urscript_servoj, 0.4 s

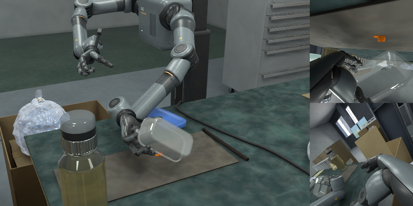R joints 85 28 -97 87 -54 -14 -133, 491 281 160, -25 92 -29, 96 27 1, 96, tips 17 -13 122, 29 106 123, 6 107 125, -13 41 66. L joints 32 67 -57 52 -6 -74 -16, 497 786 105, -35 84 41, -58 -54 61, 83, tips 16 3 124, 28 -99 125, 6 -93 124, -14 -43 56. Torso joints 517. Camera 924 1639 623, -41 -82 -40, -89 45 0
servoj([1.4919, 0.4899, -1.6925, 1.5185, -0.9502, -0.2420, -2.3273]) # right
rq_move(0) # right
set_thumb([0.017, -0.013, 0.122]) # right
set_index([0.029, 0.106, 0.123]) # right
set_middle([0.006, 0.107, 0.125]) # right
set_ring([-0.013, 0.041, 0.066]) # right
servoj([0.5636, 1.1766, -1.0029, 0.9058, -0.1037, -1.2828, -0.2856]) # left
rq_move(35) # left
set_thumb([0.016, 0.003, 0.124]) # left
set_index([0.028, -0.099, 0.125]) # left
set_middle([0.006, -0.093, 0.124]) # left
set_ring([-0.014, -0.043, 0.056]) # left
set_torso([0.517])

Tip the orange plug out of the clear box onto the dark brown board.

servoj([1.4899, 0.4909, -1.6909, 1.5189, -0.9524, -0.2411, -2.3269]) # right
set_thumb([0.017, -0.014, 0.122]) # right
set_index([0.029, 0.106, 0.124]) # right
servoj([0.5723, 1.2219, -0.9348, 0.9888, -0.0162, -1.3255, -0.3619]) # left
rq_move(74) # left
set_thumb([0.017, -0.024, 0.125]) # left
set_index([0.027, -0.088, 0.127]) # left
set_middle([0.006, -0.079, 0.123]) # left
set_ring([-0.013, -0.043, 0.056]) # left
